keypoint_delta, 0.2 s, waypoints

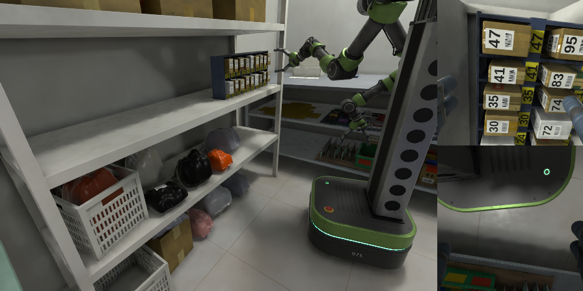R 803 589 1236, 0 100 0, -93 0 38, 126, tips 0 -75 146, 12 74 147, -12 74 147. L 378 113 1552, -79 5 61, 4 100 -3, 115, tips 0 67 146, 12 -65 147, -12 -65 147. Base. Camera 1114, -2 41 91, 100 6 0

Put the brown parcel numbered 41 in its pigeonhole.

R500500500 L547500462501509500500488500t500508500i500491500m500492500 B500500500
